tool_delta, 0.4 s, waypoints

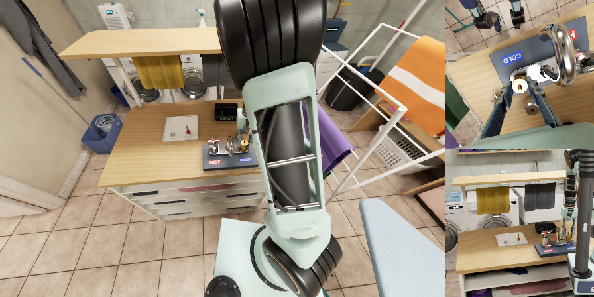R 106 557 458, 0 100 0, -100 0 0, 34. Camera 645, 0 80 60, 100 0 0

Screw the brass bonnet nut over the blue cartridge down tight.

R500500499500500502516
